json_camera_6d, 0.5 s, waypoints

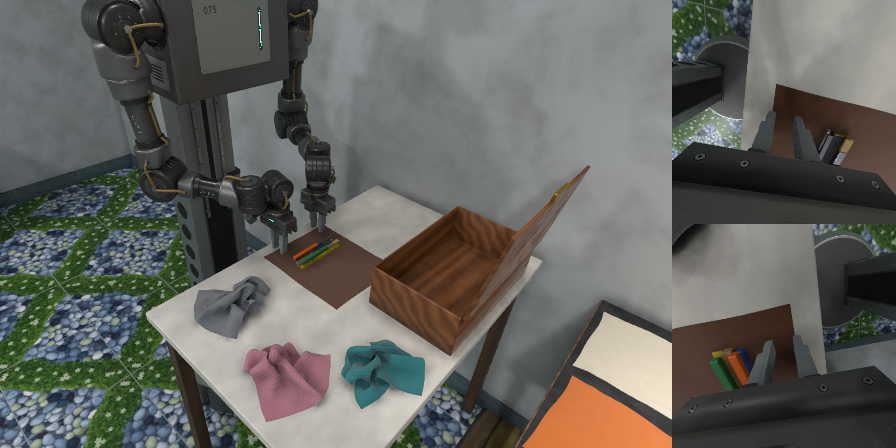R -169 68 1291, -4 82 57, -73 -41 55, 26. L -59 6 1388, -3 82 58, 73 41 -54, 25. Base. Camera 822, 4 -82 -57
{"right": {"position": [-0.169, 0.068, 1.291], "rotation": [-0.682, 0.397, -0.614, -0.731, -0.411, 0.545], "gripper": 0.026}, "left": {"position": [-0.059, 0.006, 1.388], "rotation": [0.681, -0.404, 0.611, 0.732, 0.414, -0.541], "gripper": 0.025}, "base": [0.000, 0.000, 0.000]}

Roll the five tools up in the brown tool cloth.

{"right": {"position": [-0.169, 0.077, 1.298], "rotation": [-0.681, 0.390, -0.619, -0.731, -0.412, 0.544], "gripper": 0.026}, "left": {"position": [-0.060, 0.015, 1.395], "rotation": [0.681, -0.403, 0.611, 0.731, 0.415, -0.542], "gripper": 0.025}, "base": [0.000, 0.000, 0.001]}
